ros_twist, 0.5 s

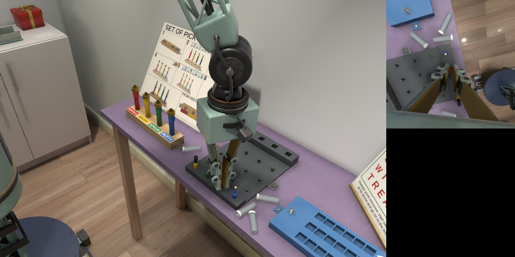R 521 -582 39, 0 0 -100, -92 38 0, 11. Camera 74 -961 637, 54 59 -59, 74 -67 1

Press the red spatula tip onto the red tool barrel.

twist: {linear: {x: 0.010, y: 0.109, z: 0.150}, angular: {x: 0.00, y: 0.00, z: 0.00}}
gripper: {position: 0.000}
